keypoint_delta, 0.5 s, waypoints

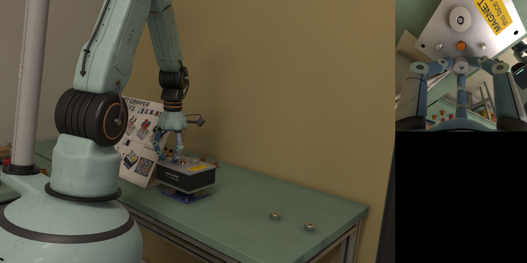R -68 345 1180, 0 100 1, -48 1 -88, 34, tips 0 -25 146, 22 13 147, -22 13 147. Base. Camera 472, 1 22 98, 100 -5 0

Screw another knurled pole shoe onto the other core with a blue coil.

R500500500495500491505500509t500505500i496498500m505497500 B500500500
